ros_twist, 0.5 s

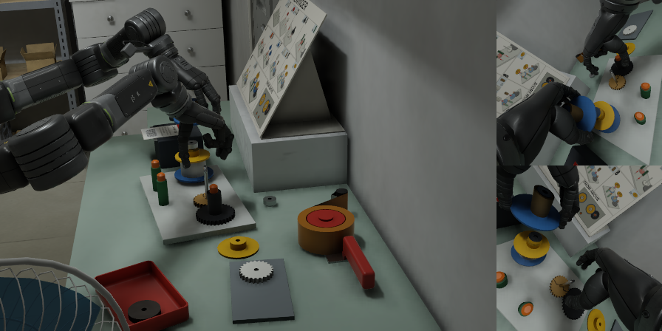R 584 -117 982, 0 0 -100, 92 38 0, 68, tips 15 5 124, 24 88 125, 6 88 126, -10 41 66, -21 39 60. L 575 33 1019, 0 0 -100, -81 58 0, 81, tips 15 -2 125, 21 -98 127, 4 -100 125, -12 -97 122, -27 -96 107. Base. Camera 442 -1449 1537, 16 90 -40, 98 -19 -4

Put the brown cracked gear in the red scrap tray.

right_twist: {linear: {x: 0.001, y: -0.002, z: -0.138}, angular: {x: 0.00, y: 0.00, z: 0.00}}
right_gripper: {position: 0.067}
right_thumb: {thumb_x: 0.000, thumb_y: 0.000, thumb_z: 0.000}
right_index: {index_x: 0.000, index_y: 0.000, index_z: 0.000}
right_middle: {middle_x: 0.000, middle_y: 0.000, middle_z: 0.000}
right_ring: {ring_x: 0.000, ring_y: 0.000, ring_z: 0.000}
right_little: {little_x: 0.000, little_y: 0.000, little_z: 0.000}
left_twist: {linear: {x: 0.001, y: 0.000, z: 0.000}, angular: {x: 0.00, y: 0.00, z: 0.00}}
left_gripper: {position: 0.066}
left_thumb: {thumb_x: 0.000, thumb_y: 0.000, thumb_z: 0.000}
left_index: {index_x: 0.000, index_y: 0.000, index_z: 0.000}
left_middle: {middle_x: 0.000, middle_y: 0.000, middle_z: 0.000}
left_ring: {ring_x: 0.000, ring_y: 0.000, ring_z: 0.000}
left_little: {little_x: 0.000, little_y: 0.000, little_z: 0.000}
cmd_vel: {linear: {x: 0.000, y: 0.000}, angular: {z: 0.000}}
